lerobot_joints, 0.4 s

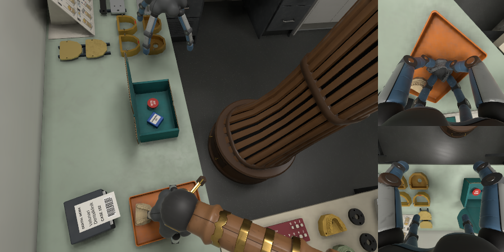R joints 51 85 -99 111 82 -83 16, 631 -219 1032, 0 0 -100, 70 71 0, 195, tips 0 -110 179, 110 0 179, 0 109 179, -110 0 179. L joints 55 80 -113 86 80 -67 28, 700 387 868, 0 0 -100, -99 13 0, 38, tips 0 29 176, 34 1 177, 0 -29 177, -34 1 177. Torso joints 439. Base. Camera 744 397 1624, -19 -37 -91, -97 20 12
{"right_j1.pos": 50.6, "right_j2.pos": 85.3, "right_j3.pos": -99.4, "right_j4.pos": 111.3, "right_j5.pos": 81.9, "right_j6.pos": -82.9, "right_j7.pos": 16.0, "right_grip.pos": 100, "right_thumb_x.pos": 0.0, "right_thumb_y.pos": -109.7, "right_thumb_z.pos": 178.6, "right_index_x.pos": 109.8, "right_index_y.pos": 0.1, "right_index_z.pos": 178.6, "right_middle_x.pos": 0.4, "right_middle_y.pos": 109.3, "right_middle_z.pos": 178.8, "right_ring_x.pos": -110.1, "right_ring_y.pos": -0.3, "right_ring_z.pos": 179.1, "left_j1.pos": 54.5, "left_j2.pos": 79.6, "left_j3.pos": -112.6, "left_j4.pos": 86.3, "left_j5.pos": 80.1, "left_j6.pos": -66.9, "left_j7.pos": 28.4, "left_grip.pos": 19, "left_thumb_x.pos": 0.0, "left_thumb_y.pos": 29.0, "left_thumb_z.pos": 176.1, "left_index_x.pos": 34.2, "left_index_y.pos": 1.5, "left_index_z.pos": 177.5, "left_middle_x.pos": -0.4, "left_middle_y.pos": -28.6, "left_middle_z.pos": 176.7, "left_ring_x.pos": -34.5, "left_ring_y.pos": 0.6, "left_ring_z.pos": 177.2, "t1.pos": 439.3, "forward.pos": 0.0, "left.pos": 0.0, "turn_left.pos": 0.0}

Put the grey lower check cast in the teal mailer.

{"right_j1.pos": 50.7, "right_j2.pos": 85.4, "right_j3.pos": -99.3, "right_j4.pos": 111.4, "right_j5.pos": 82.0, "right_j6.pos": -82.9, "right_j7.pos": 16.1, "right_grip.pos": 100, "right_thumb_x.pos": 0.0, "right_thumb_y.pos": -110.1, "right_thumb_z.pos": 178.8, "right_index_x.pos": 110.1, "right_index_y.pos": 0.1, "right_index_z.pos": 178.5, "right_middle_x.pos": 0.3, "right_middle_y.pos": 109.5, "right_middle_z.pos": 178.7, "right_ring_x.pos": -110.2, "right_ring_y.pos": -0.2, "right_ring_z.pos": 179.1, "left_j1.pos": 55.8, "left_j2.pos": 84.3, "left_j3.pos": -110.2, "left_j4.pos": 91.1, "left_j5.pos": 83.4, "left_j6.pos": -69.8, "left_j7.pos": 29.5, "left_grip.pos": 12, "left_thumb_x.pos": 0.0, "left_thumb_y.pos": 8.0, "left_thumb_z.pos": 164.1, "left_index_x.pos": -2.6, "left_index_y.pos": 0.5, "left_index_z.pos": 155.9, "left_middle_x.pos": -0.4, "left_middle_y.pos": 3.4, "left_middle_z.pos": 156.7, "left_ring_x.pos": 2.0, "left_ring_y.pos": 0.0, "left_ring_z.pos": 156.2, "t1.pos": 438.0, "forward.pos": 0.0, "left.pos": 0.1, "turn_left.pos": 0.0}
